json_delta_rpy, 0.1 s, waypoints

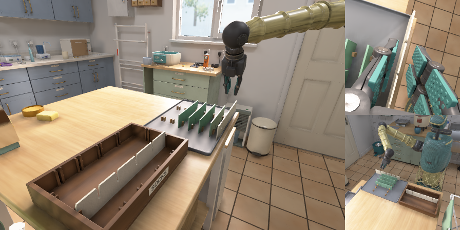R 616 -406 1018, 5 -46 -89, -99 -10 0, 24. Camera 401 371 1226, 50 -76 -41, -83 -56 3

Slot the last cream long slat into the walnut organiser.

{"arm": {"position": {"x": 0.2, "y": 0.2, "z": -40.0}, "rotation": {"roll": 0.1, "pitch": 0.3, "yaw": 0.4}, "grip": 0.13}}
